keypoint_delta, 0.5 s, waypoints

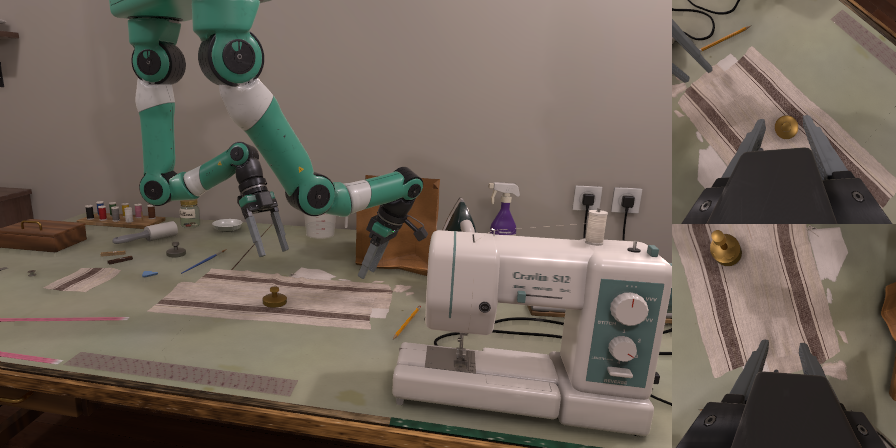R 82 447 1207, -32 93 19, 51 0 86, 44. L -149 388 1190, 32 87 -38, -76 0 -65, 55. Base. Camera 530, 0 26 96, 100 -1 0

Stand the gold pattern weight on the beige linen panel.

R500500500500500500500500500 L500486499499499500499499500 B500500500
